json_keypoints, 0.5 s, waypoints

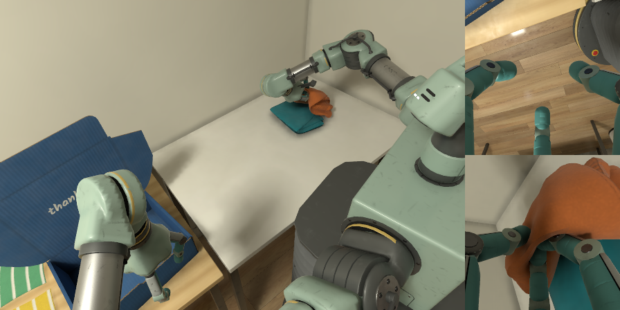R 547 -448 114, -4 -83 -56, -1 56 -83, 4, tips 0 -21 144, 3 -2 143, -6 -2 144. L 331 399 250, 0 0 -100, 0 -100 0, 59, tips 0 38 147, 33 -19 147, -33 -19 147. Base. Camera 30 429 785, 54 -46 -71, -73 -68 -11
{"right": {"points": [552.1, -348.7, 181.2, 547.1, -454.6, 123.6, 547.0, -440.9, 103.6], "thumb": [0.0, -20.7, 143.6], "index": [2.6, -1.5, 143.1], "middle": [-6.5, -2.0, 144.1]}, "left": {"points": [331.5, 399.9, 369.7, 330.9, 359.7, 249.8, 331.0, 439.1, 249.5], "thumb": [0.0, 38.1, 146.9], "index": [32.5, -18.5, 147.0], "middle": [-32.5, -18.9, 147.1]}, "base": [0.0, 0.0, 0.000]}

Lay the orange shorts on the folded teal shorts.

{"right": {"points": [565.3, -345.8, 183.4, 545.1, -456.8, 135.2, 555.5, -429.4, 94.2], "thumb": [0.0, 2.4, 130.3], "index": [-28.6, -16.6, 112.0], "middle": [28.6, -17.1, 111.8]}, "left": {"points": [331.4, 400.0, 369.7, 330.8, 359.5, 249.9, 331.0, 439.4, 249.5], "thumb": [0.0, 38.2, 146.9], "index": [31.9, -18.8, 147.0], "middle": [-32.7, -19.1, 147.1]}, "base": [-0.2, 0.2, 0.000]}
